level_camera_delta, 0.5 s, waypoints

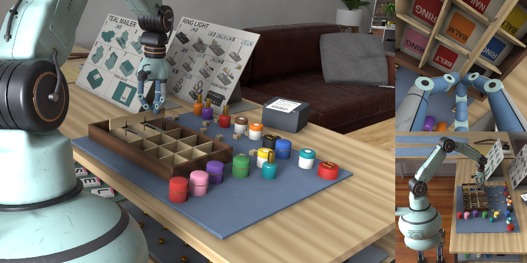R -97 429 1276, 1 100 -2, -70 2 71, 0, tips 0 -10 146, 5 4 145, -6 4 145. Base. Camera 518, 2 36 93, 100 -6 0

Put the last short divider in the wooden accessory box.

R499543500500498500521t500522487i475485479m524485480 B500500500
